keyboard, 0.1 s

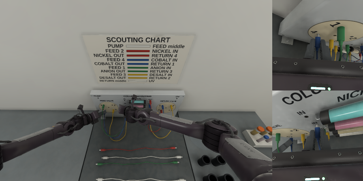R -73 673 446, -26 70 67, 94 34 0, 12. L -231 740 448, 50 56 66, 74 -67 0, 12. Base. Head 0 48. Camera 852, 0 75 67, 100 0 0

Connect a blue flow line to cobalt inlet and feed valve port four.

R> w3 x12 L> r1 w3 x12
